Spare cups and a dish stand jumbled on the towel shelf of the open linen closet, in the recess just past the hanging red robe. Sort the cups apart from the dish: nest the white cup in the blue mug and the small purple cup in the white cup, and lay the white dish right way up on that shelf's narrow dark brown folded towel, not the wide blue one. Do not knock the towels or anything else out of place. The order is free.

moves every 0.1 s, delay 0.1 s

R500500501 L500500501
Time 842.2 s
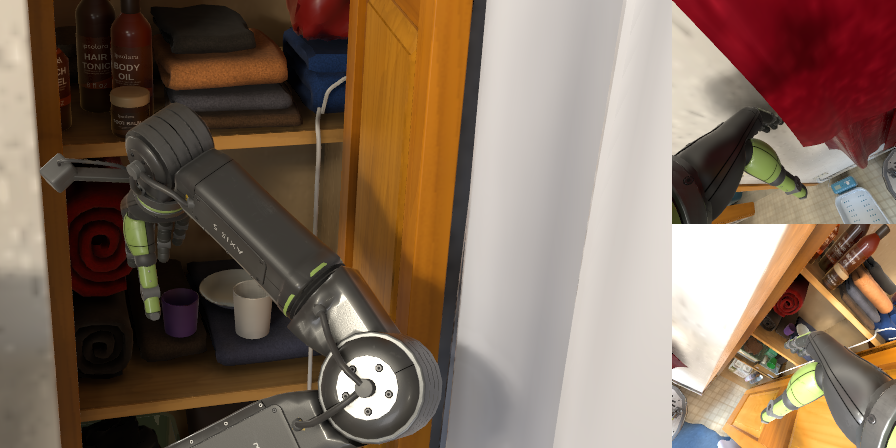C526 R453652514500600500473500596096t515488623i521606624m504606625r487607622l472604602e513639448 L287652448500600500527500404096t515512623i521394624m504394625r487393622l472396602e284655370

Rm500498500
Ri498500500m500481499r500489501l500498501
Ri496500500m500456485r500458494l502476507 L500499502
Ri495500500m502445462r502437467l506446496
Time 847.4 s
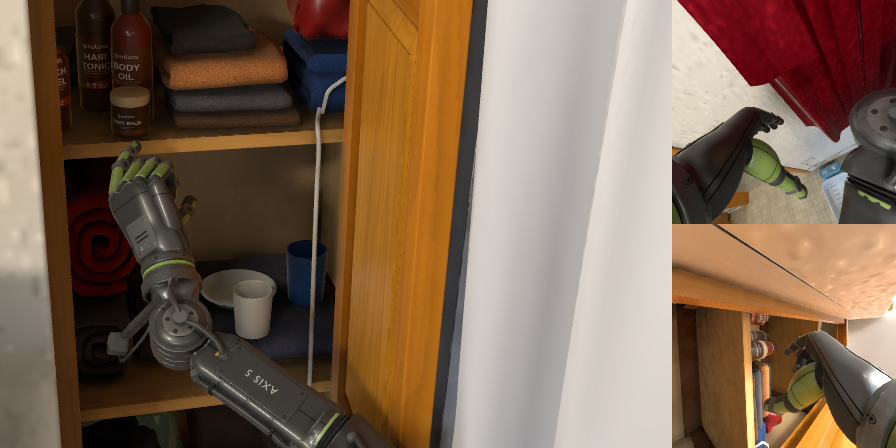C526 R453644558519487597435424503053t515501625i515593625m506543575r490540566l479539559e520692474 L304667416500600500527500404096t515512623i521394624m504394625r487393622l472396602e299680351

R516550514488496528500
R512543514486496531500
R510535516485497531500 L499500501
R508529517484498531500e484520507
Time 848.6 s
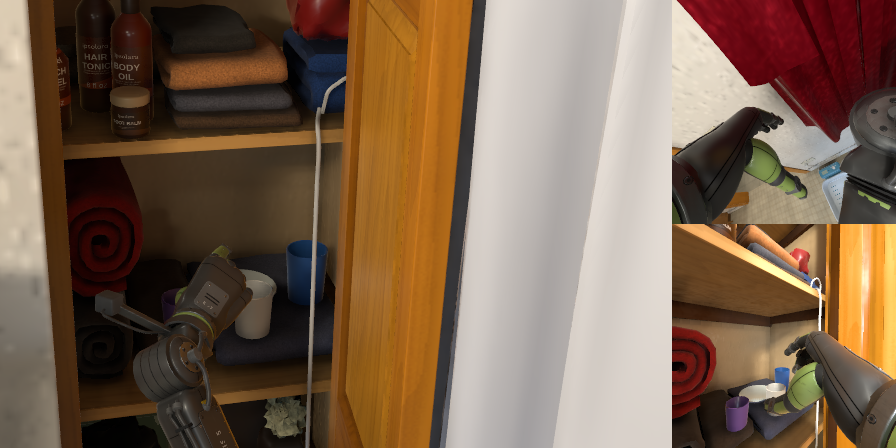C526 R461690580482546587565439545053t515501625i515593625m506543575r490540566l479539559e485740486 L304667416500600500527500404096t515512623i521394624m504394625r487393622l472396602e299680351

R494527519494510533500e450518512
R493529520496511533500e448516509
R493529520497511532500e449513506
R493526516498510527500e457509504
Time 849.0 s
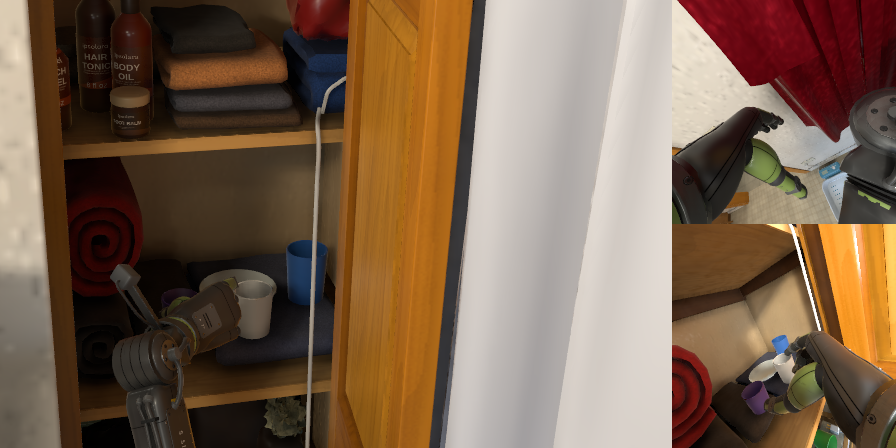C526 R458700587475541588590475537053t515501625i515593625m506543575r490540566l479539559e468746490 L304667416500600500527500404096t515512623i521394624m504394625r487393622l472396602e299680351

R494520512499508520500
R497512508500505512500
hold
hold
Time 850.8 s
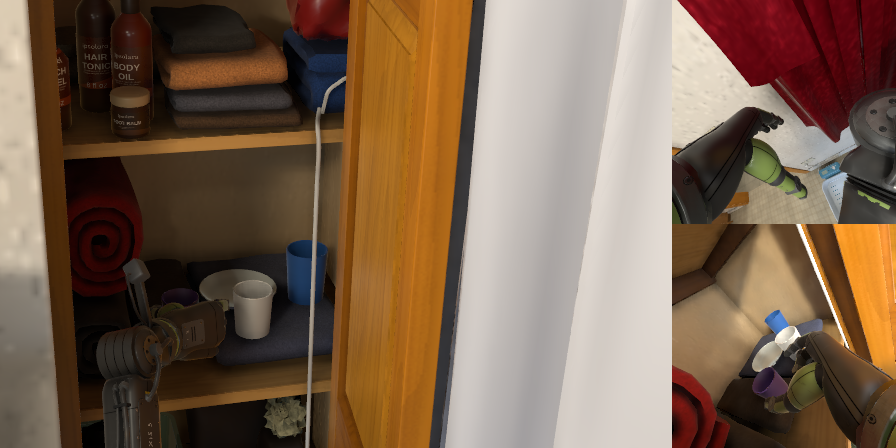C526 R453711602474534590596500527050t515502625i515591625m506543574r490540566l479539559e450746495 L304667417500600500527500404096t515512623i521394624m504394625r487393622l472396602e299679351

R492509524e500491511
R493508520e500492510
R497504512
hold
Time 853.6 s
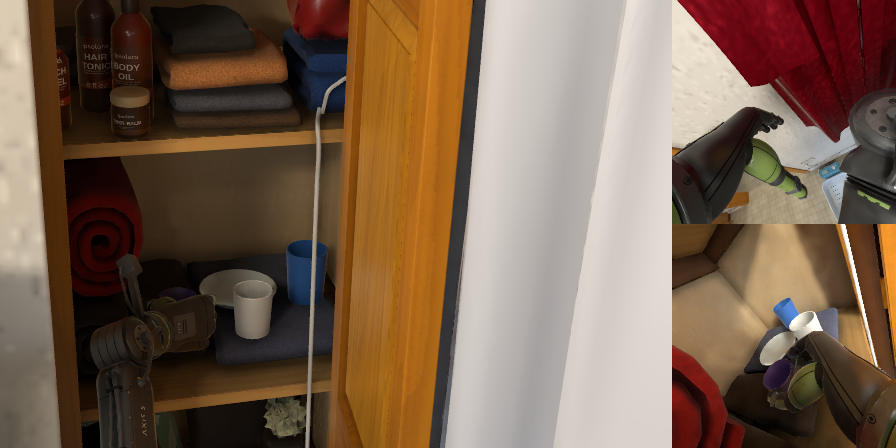C526 R449715613474534590596500527034t515511624i515576625m506544567r490540559l479539554e450742500 L304667417500600500527500404096t515512623i521394624m504394625r487393622l472396602e299679351

R509474501m500500497l500501498
R513464500m500501498r500501498
R516461501
R524465501e514483515
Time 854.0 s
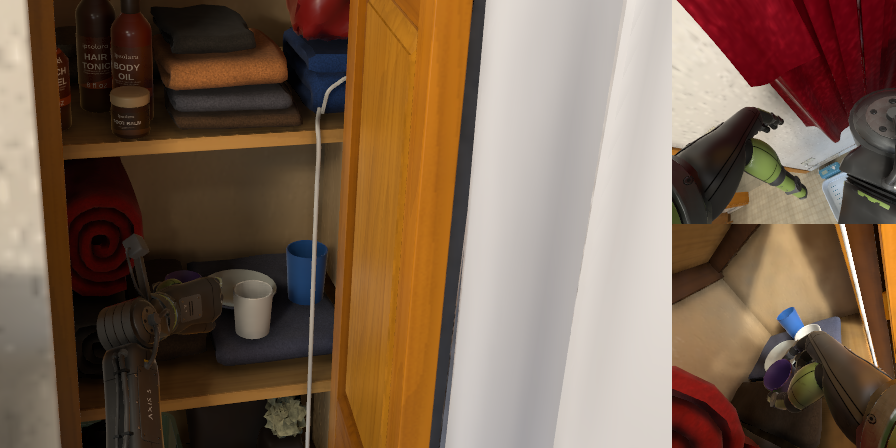C526 R452706613474534590596500527034t515511624i515576625m506544564r490541557l478541551e450738504 L304667417500600500527500404096t515512623i521394624m504394625r487393622l472396602e299679351

R532473502m500501499r499502499l500501500e520485511
R540485502e523491505
R542496503e523496500
R537501502e520498497
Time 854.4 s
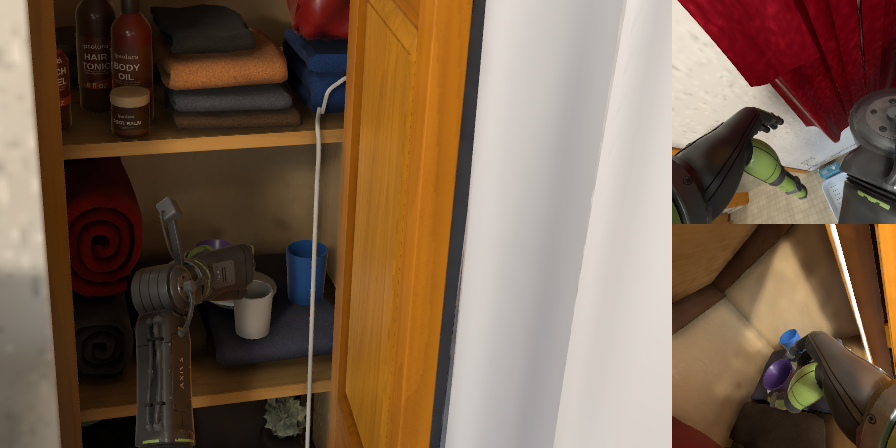C526 R465695614474534590596500527034t515511624i515576625m506545563r490543556l478541551e458732509 L304667417500600500527500404096t515512623i521394624m504394625r487393622l472396602e299679351

R529501501e516498497
R516501501
hold
hold
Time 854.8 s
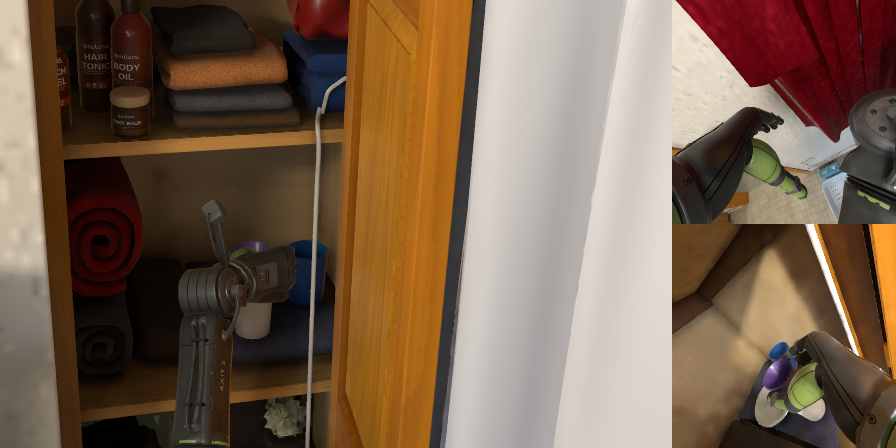C526 R477695614474534590596500528034t515511624i515576625m506545563r490543556l478542551e465731508 L304667417500600500527500404096t515512623i521394624m504394625r487393622l472396602e299679351

hold
hold
hold
R499502498
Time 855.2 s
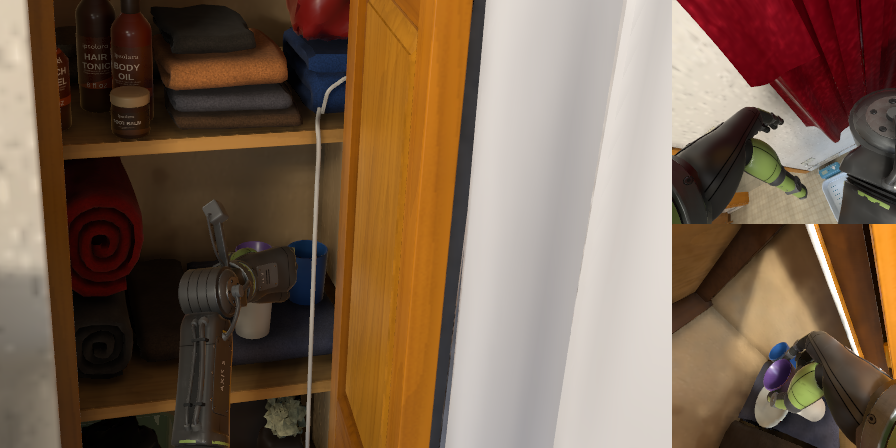C526 R477695614474534590596500528034t515511624i515576625m506545563r490543556l478542551e465731508 L304667417500600500527500404096t515512623i521394624m504394625r487393622l472396602e299679351

R498505497
R498507498
R499508499
R500512500
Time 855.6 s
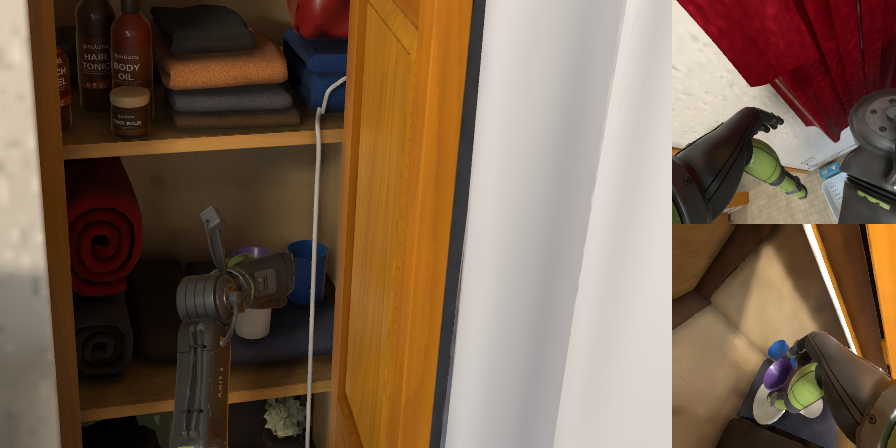C526 R476698613474534590596500528034t515511624i515576625m506545563r490543556l478542551e464733507 L304667417500600500527500404096t515512623i521394624m504394625r487393622l472396602e299679351

R500516500
R500519500
R500518500
R500511500
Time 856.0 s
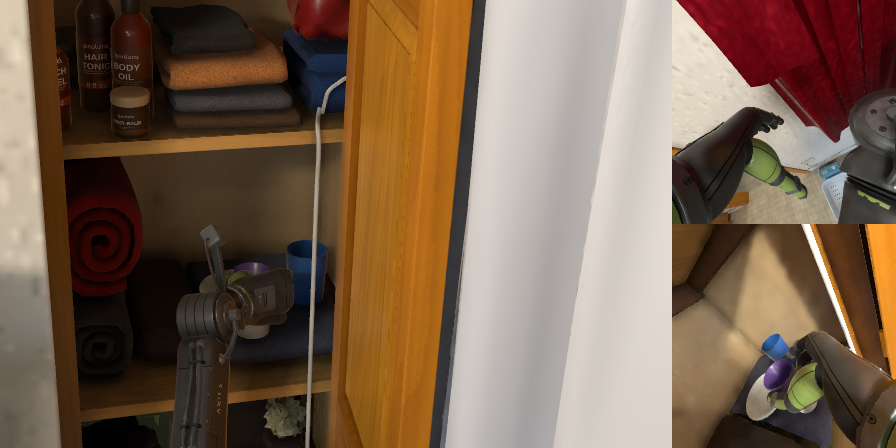C526 R476705613474534590596500527034t515511624i515576625m506545563r490543556l478542551e464736504 L304667417500600500527500404096t515512623i521394624m504394625r487393622l472396602e299679351

R500503500
hold
hold
Rt500506500i501494500
Rt501500500i500499500
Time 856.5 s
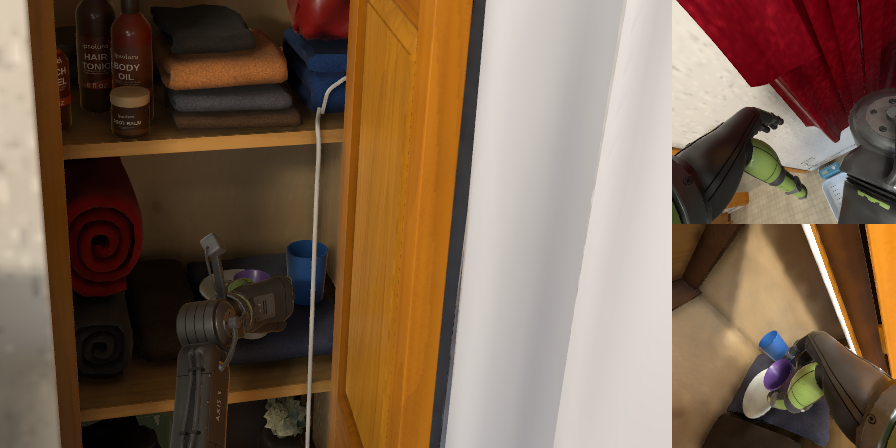C526 R476707613474534590596500528034t515511624i515576625m506545563r490543556l478542551e464738502 L304667417500600500527500404096t515512623i521394624m504394625r487393622l472396602e299679351

Rt500498500i500502500
Rt500496500i500504500
Rt500491500i500512500m500499503r500499502l500499501
Rt500493500m500499506r501497503l500500503
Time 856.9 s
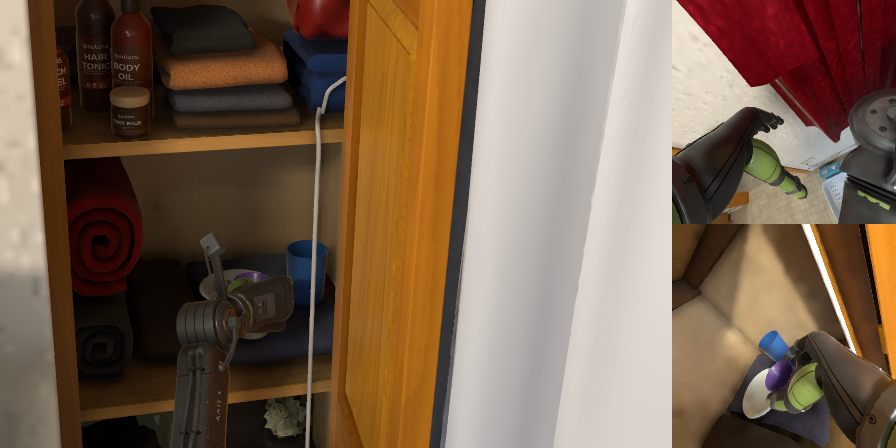C526 R476707613474534590596500528040t515508624i515579625m506545563r490543556l478542551e464738502 L304667417500600500527500404096t515512623i521394624m504394625r487393622l472396602e299679351

Rt500498500r500499505l500499503
Rt500502500i500502500m500500506r500499503l501498506
Rm500500505r500501505
Rm500499505r500499505l500500503
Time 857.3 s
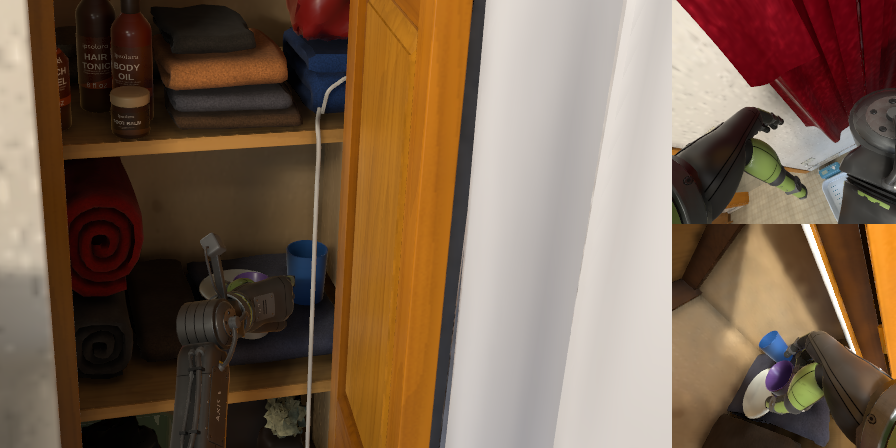C526 R476707613474534590596500528047t515504624i515589625m506544571r490541561l478539557e464738502 L304667417500600500527500404096t515512623i521394624m504394625r487393622l472396602e299679351

R500502501l500500502
R499506501r500500502
R497509502r500500501
R497510502l501500501
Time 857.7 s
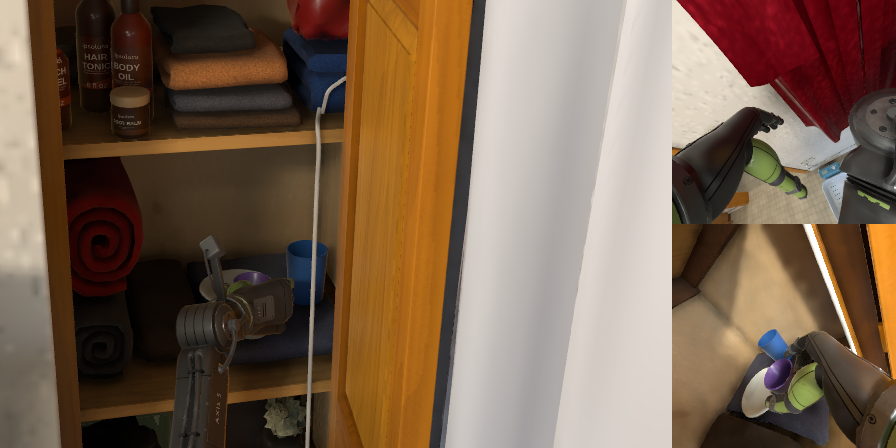C526 R476708614474534590596500528046t515505624i515589625m506543574r490541565l478539559e463738502 L304667417500600500527500404096t515512623i521394624m504394625r487393622l472396602e299679351

R498508501
R499504501
hold
hold
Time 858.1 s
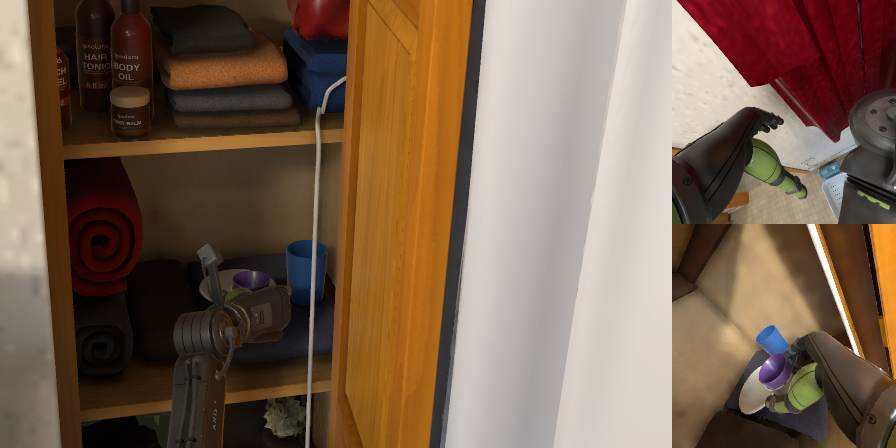C526 R475711614474534590596500527046t515505624i515589625m506543574r490540566l479539560e462739501 L304667417500600500527500404096t515512623i521394624m504394625r487393622l472396602e299679351

Rm500501501e503499500
Rm500500501
hold
R500500502t500505500i500495500
R499500505
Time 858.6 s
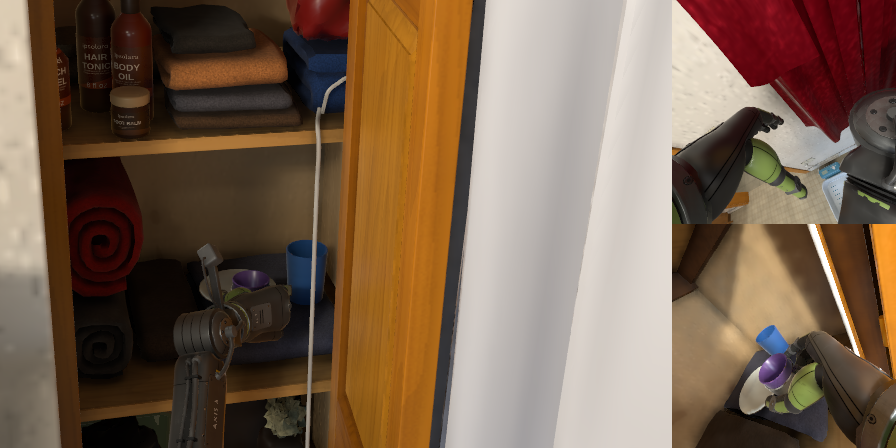C526 R475711614474534590596500527046t515505624i515589625m506543575r490540566l479539560e463739501 L304667417500600500527500404096t515512623i521394624m504394625r487393622l472396602e299679351

R498500507i500495500
Rt500504500i500495500
Rt500504500i500495500
Rt500504500i500495500
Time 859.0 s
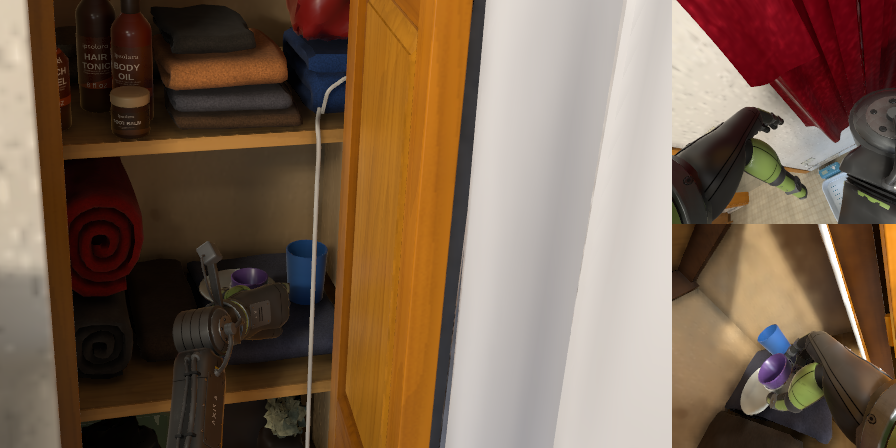C526 R475711616474534590596500528038t515510624i515583625m506543575r490540566l479539560e462738502 L304667417500600500527500404096t515512623i521394624m504394625r487393622l472396602e299679351

Rt500502500i501498500m500500499
Rt500506500i501494500m500500498r500500499l500500499
Rt500511499i501489499m500500497r500500497l500500497
Rt501511499i501488499m500500497
Rt501512499i501487499m500500497r500500497l501500497
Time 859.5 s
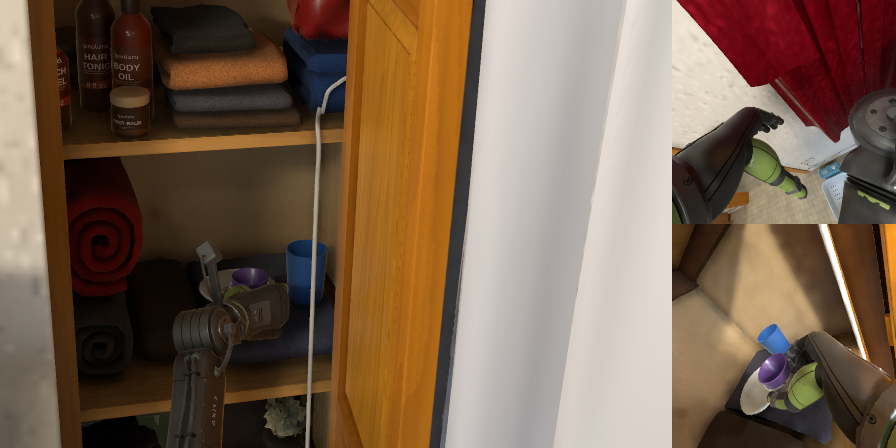C526 R475711616474534590596500527035t515512624i515580625m506543572r490540563l479539557e462738502 L304667417500600500527500404096t515512623i521394624m504394625r487393622l472396602e299679351

Rt501512499m500500497r500500497l501501498
Rm500500497l501501498
Rm500500497r500500497l500500498
hold
R500493500m500500497r500501497l500500498
R500479500
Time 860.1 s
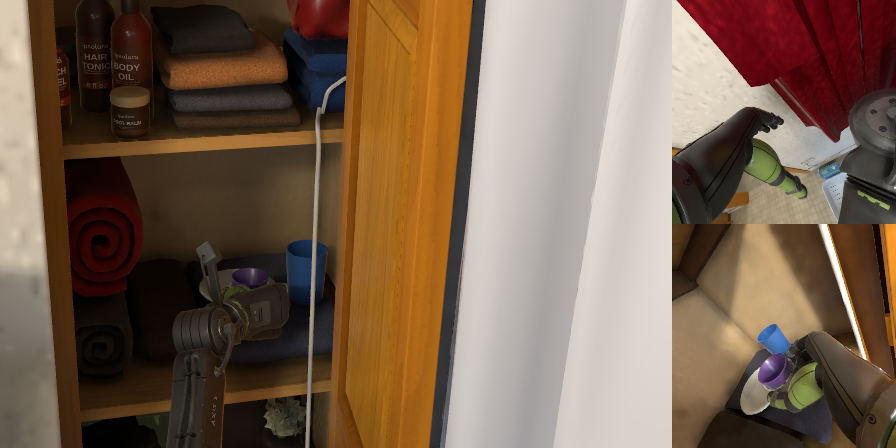C526 R475711616474534590596500528035t515512624i515580626m506543567r490540560l479540554e462738502 L304667417500600500527500404096t515512623i521394624m504394625r487393622l472396602e299679351

R501465500m500500497r500501498l500501498
R501456500
R500454500m500501498r499501499e502477519
R500460500e503479516
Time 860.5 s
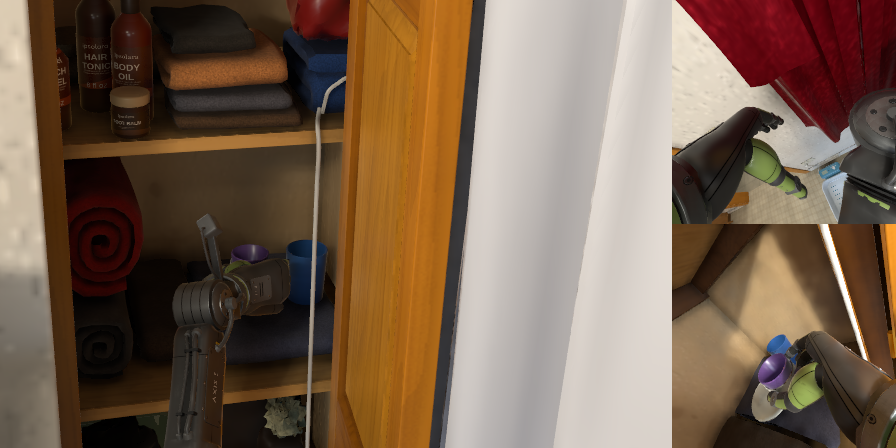C526 R475696616474534590596500527035t515512624i515580626m506544564r490541557l478541552e463730510 L304667417500600500527500404096t515512623i521394624m504394625r487393622l472396602e299679351

R501471500m500501499r499501499l500501499
R502481501
R503490504500501500500
R506496508500502500500
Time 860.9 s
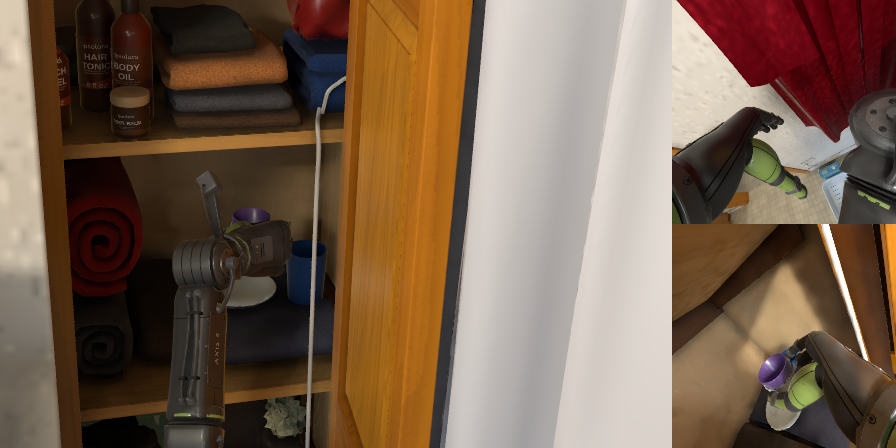C526 R475686616474534590596500528036t515512624i515580626m506545563r490542556l478542551e463725513 L304667417500600500527500404096t515512623i521394624m504394625r487393622l472396602e299679351

R510499513500502500500
R518501523500504500500
R524501531501505500500
R527502535501506500500
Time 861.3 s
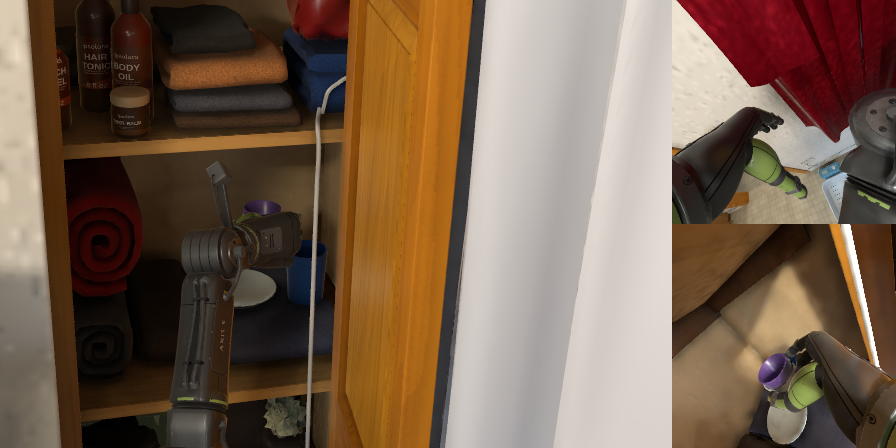C526 R481685624479534591597500523036t515512624i515580626m506545563r490542556l478542551e463718518 L304667417500600500527500404096t515512623i521394624m504394625r487393622l472396602e299679351

R526502535500506500500
R523501530500506501500
R517501520
R508500509500502500500
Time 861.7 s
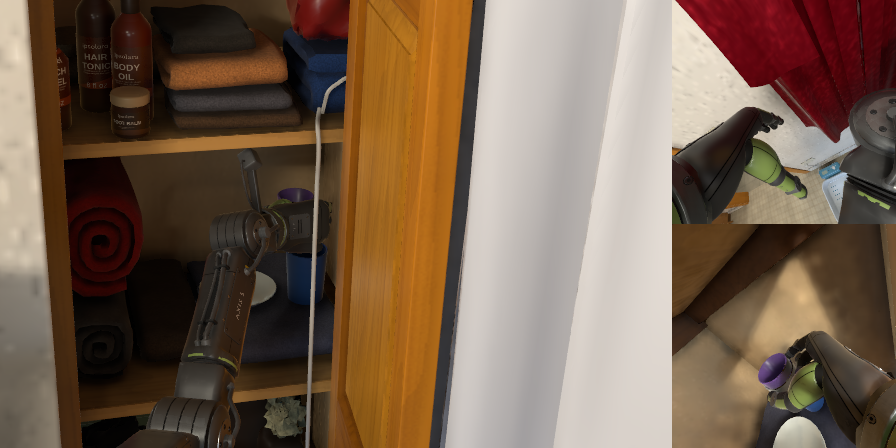C526 R492686637485534593599500516036t515512624i515580626m506545563r490542556l478542551e463707522 L304667417500600500527500404096t515512623i521394624m504394625r487393622l472396602e299679351

hold
hold
hold
hold
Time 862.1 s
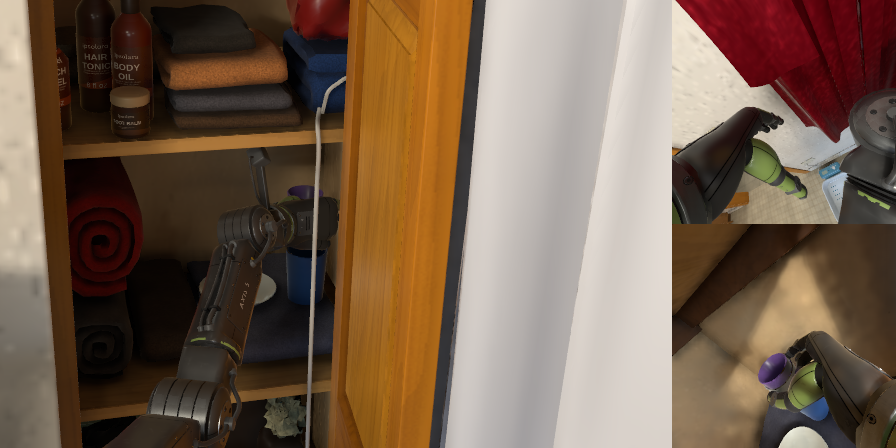C526 R494686639487534593599500514036t515512624i515580626m506545563r490542556l478542551e463703523 L304667417500600500527500404096t515512623i521394624m504394625r487393622l472396602e299679351

R501502500
R503505501
R503507501
R502508500
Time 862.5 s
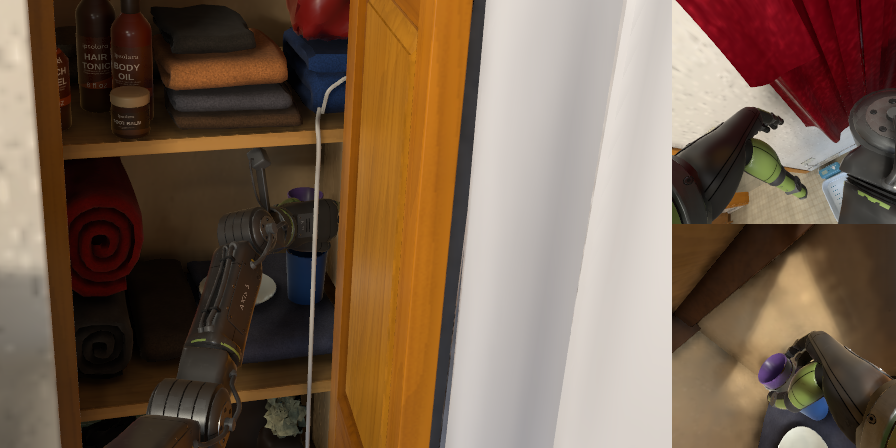C526 R494688640487534593599500514036t515512624i515580626m506545563r490542556l478542551e463703523 L304667417500600500527500404096t515512623i521394624m504394625r487393622l472396602e299679351

R501511499
R500513499
R500520499
R500523500
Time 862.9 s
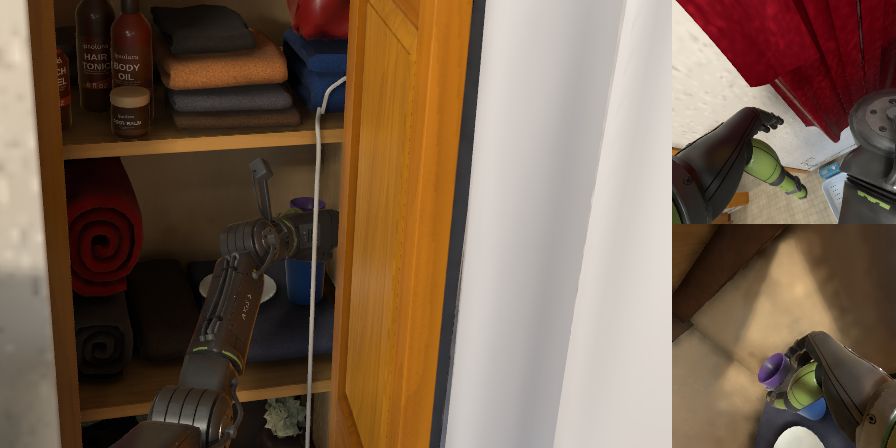C526 R495693640487534593599500514036t516512624i515580626m506545563r490542556l478542551e463706522 L304667417500600500527500404096t515512623i521394624m504394625r487393622l472396602e299679351

R500522500
R499519499
R499511499
hold
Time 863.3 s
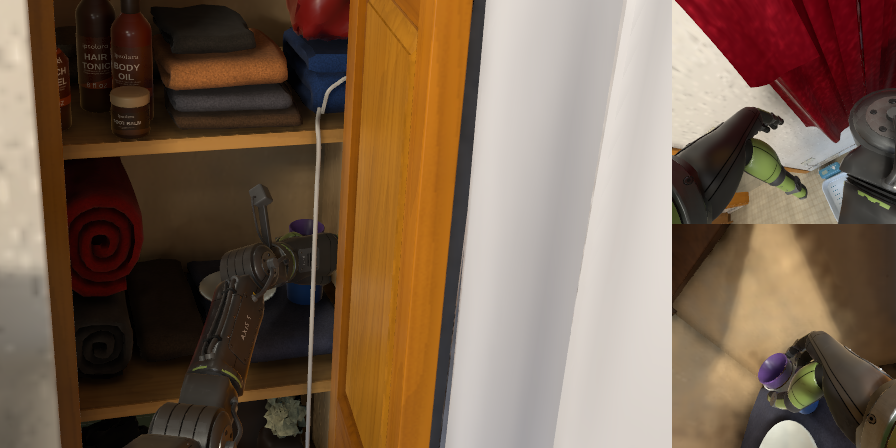C526 R495703640487534593599500514036t515512624i515580626m506545563r490542556l478542551e463711521 L304667417500600500527500404096t515512623i521394624m504394625r487393622l472396602e299679351

R500498499
hold
Rt503512499r500501500
hold
hold
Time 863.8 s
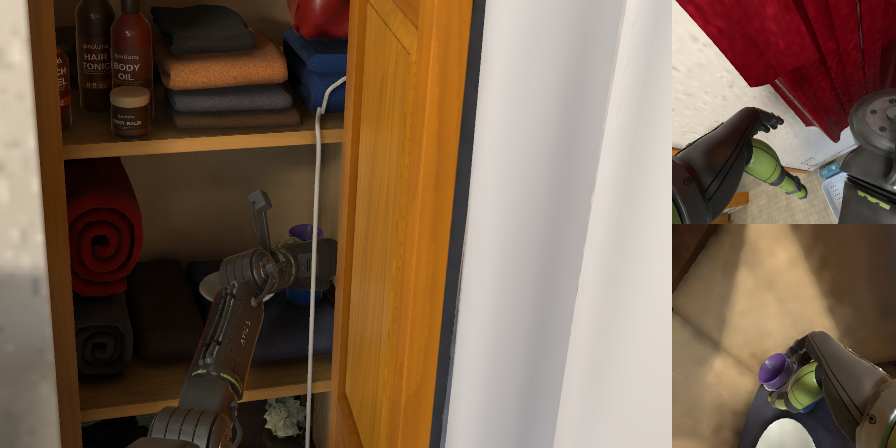C526 R495704640487534593599500514036t515512624i515580626m506545563r490542556l478542551e463711520 L304667417500600500527500404096t515512623i521394624m504394625r487393622l472396602e299679351

R500498498
hold
hold
hold
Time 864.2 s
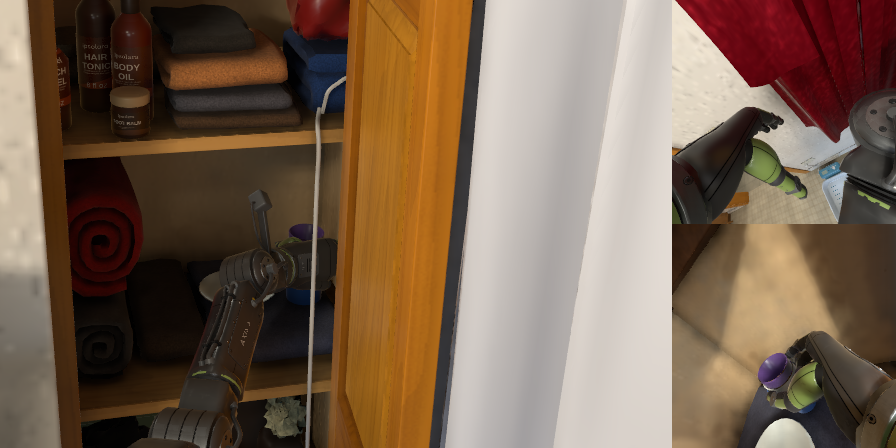C526 R495703640487534593599500514036t516512624i515580626m506545563r490543556l478542551e463711520 L304667417500600500527500404096t515512623i521394624m504394625r487393622l472396602e299679351

Rt500506500i500494500
Rt499500500i500499500
Rt500498500i500502500
Rt500496500i500504500
Rt501494500i501507500m500499503r500499502l500499501
Rt500496500i500506500m500499506r500500504l501497503
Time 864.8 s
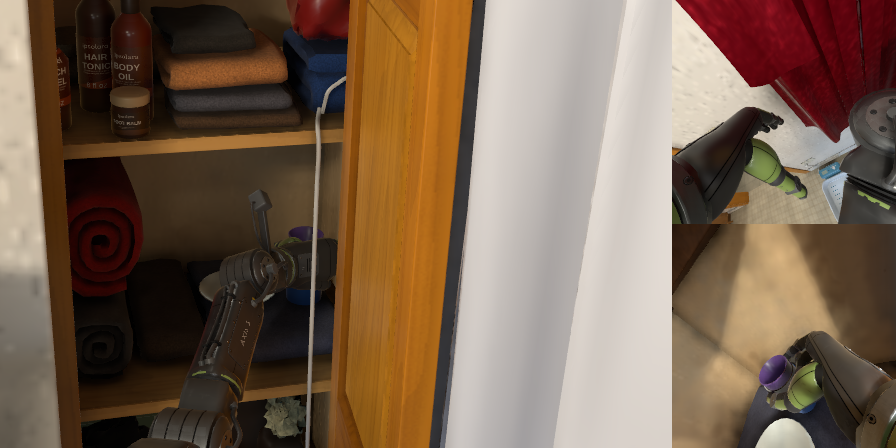C526 R495703640487534593599500514041t515509624i515584626m506545563r490543556l478542551e463711520 L304667417500600500527500404096t515512623i521394624m504394625r487393622l472396602e299679351

Ri500503500r500499504l500499504
Rm500500506r501497504l500499503
Rm500500506r500497504l500501504
Rr500498504l501499504
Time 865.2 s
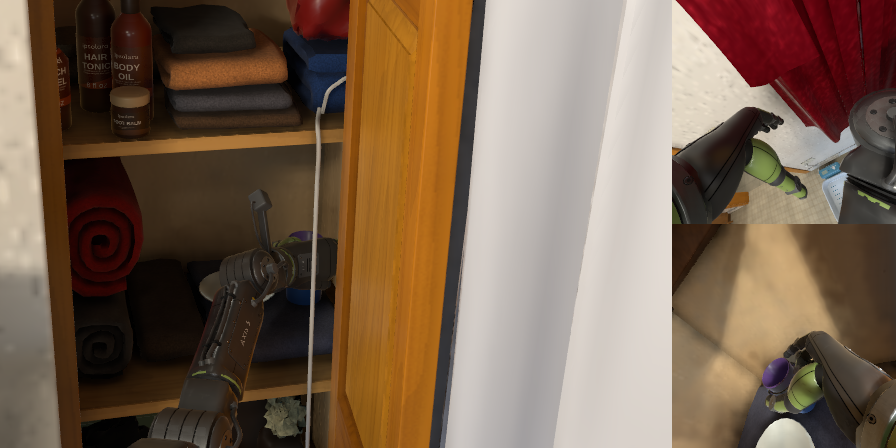C526 R495703639487534593599500514046t516505624i515588626m506544569r490541561l478540555e463711520 L304667417500600500527500404096t515512623i521394624m504394625r487393622l472396602e299679351

R500493497r500500502l501499504e504500499
R501483493m500500501r500500502
R498479490499500499500r500501501
R492482489497499499500r500501501
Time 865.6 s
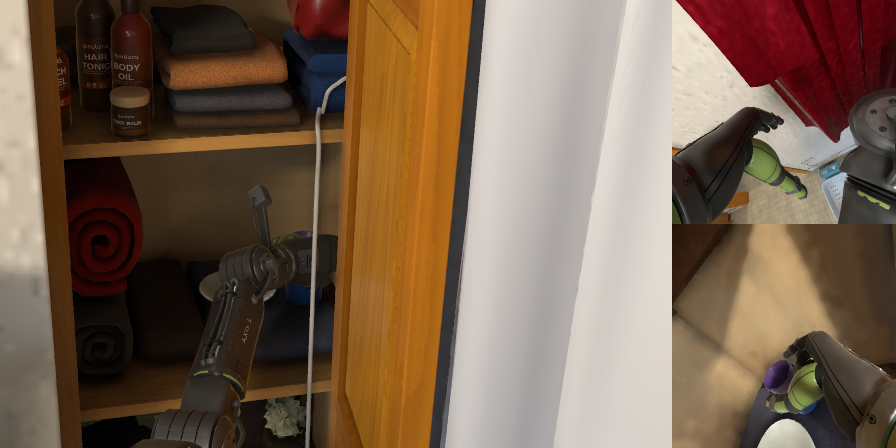C526 R495699638487534593599500514046t515505624i515588626m506543574r490539565l479539559e465712520 L304667417500600500527500404096t515512623i521394624m504394625r487393622l472396602e299679351

R484488491495497499500r500501501
R476495493492496498500
R470502494489494496500
R468508495487493495500
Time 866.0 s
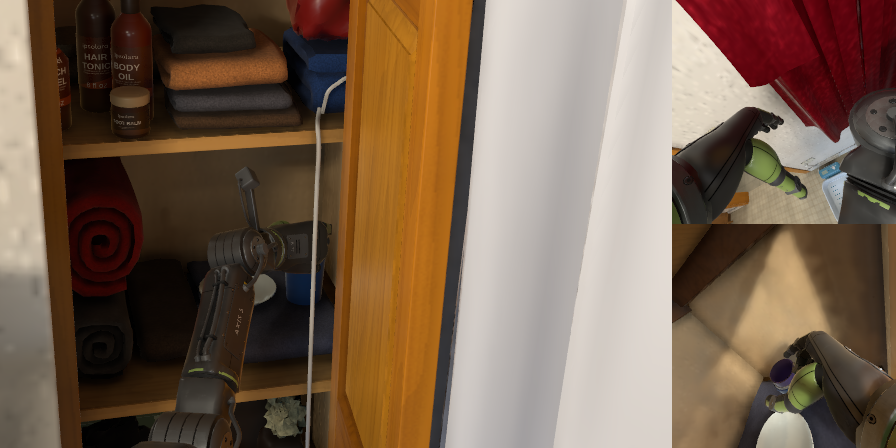C526 R488696634485542590599499517045t515505624i515588626m506543574r490540566l479539559e463712520 L304667417500600500527500404096t515512623i521394624m504394625r487393622l472396602e299679351

R473514496485492495500
R480518499484492496500
R488523502483492496500i500499499
R490531505482492496500i498497499
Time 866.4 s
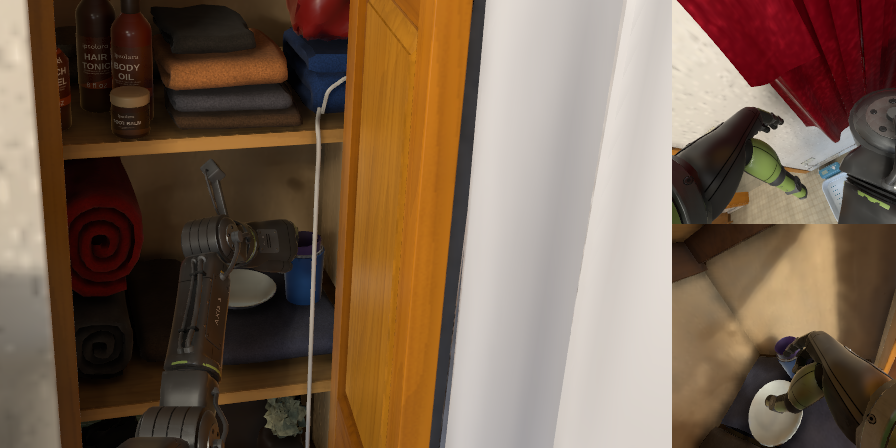C526 R477700632479560577596497528047t515505624i517590626m506543574r490540566l479539559e460710521 L304667416500600500527500404096t515512623i521394624m504394625r487393622l472396602e299679351

R493536506482492497500i496495499 L501499503
R496522506488494497500i498498500
R497511502492496498500i500500501
R498503499
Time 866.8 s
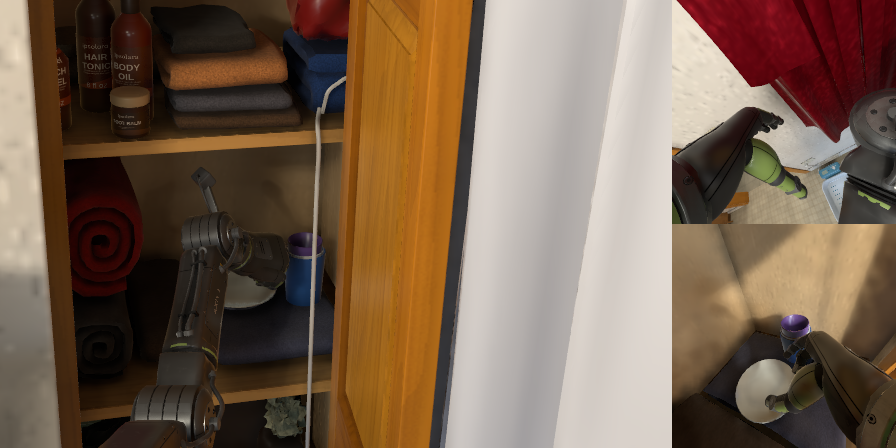C526 R473712633476577559592499539045t515505624i515587625m506543574r490540566l479539559e458705524 L304667417500600500527500404096t515512623i521394624m504394625r487393622l472396602e299679351

hold
hold
hold
hold
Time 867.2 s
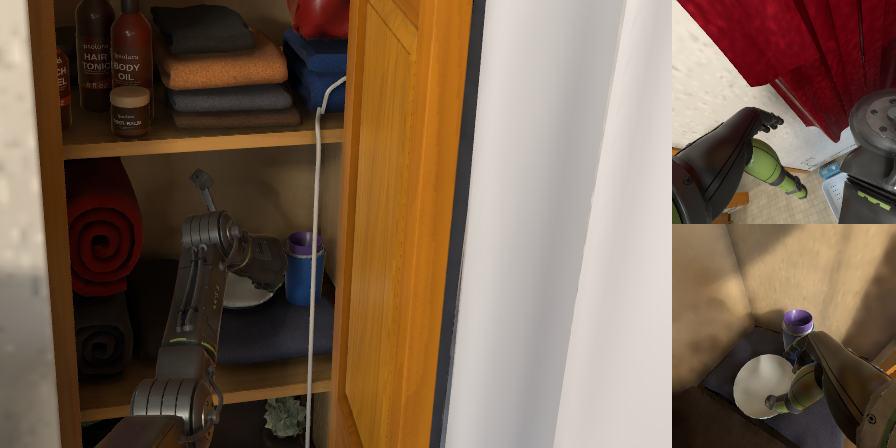C526 R472713633475579556591500541045t516505624i515587626m506543574r490540566l479539559e458703524 L304667417500600500527500404096t515512623i521394624m504394625r487393622l472396602e299679351

hold
R501500501
hold
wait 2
R500504501t500511500i500490500
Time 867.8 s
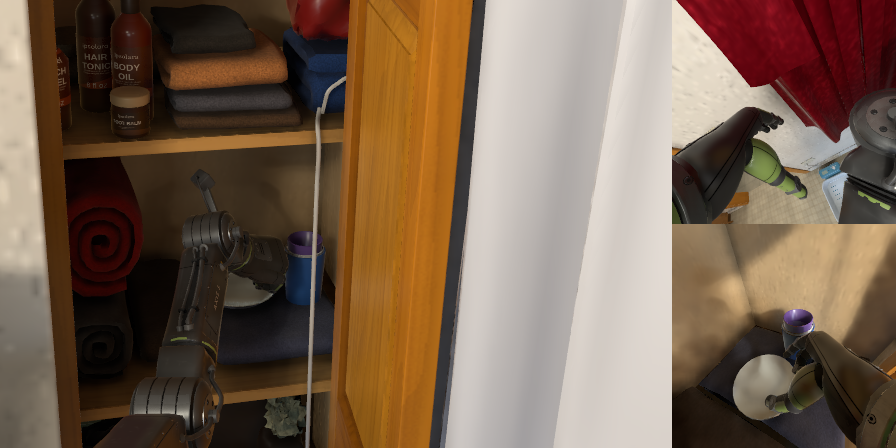C526 R473713634475579556591500540045t516505624i515587626m506543574r490540566l479539559e458703524 L304667417500600500527500404096t515512623i521394624m504394625r487393622l472396602e299679351

R500509502
R499512502t500511500i500491500
R499512502t500509500i500488500
R499512502t500509500i500494500
